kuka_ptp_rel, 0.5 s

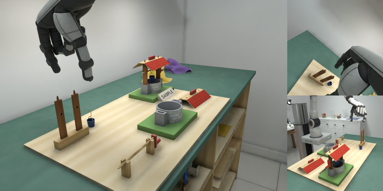R joints 7 1 98 -18 48 -17, 655 -71 239, 2 -13 -99, 100 -5 3, 67, tips 22 3 177, 22 120 178, 9 62 106, -14 57 94, -30 55 85. Torso joints 432. Base. Camera 211 282 361, 51 -79 -34, -84 -54 -2

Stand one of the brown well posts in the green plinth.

PTP_REL {A1 -3.87, A2 7.20, A3 -1.94, A4 -9.90, A5 -6.20, A6 13.24}
GRIP(36.5)
SET_thumb({thumb_x 0.0, thumb_y 17.2, thumb_z 0.1})
SET_index({index_x 0.0, index_y -16.5, index_z 0.0})
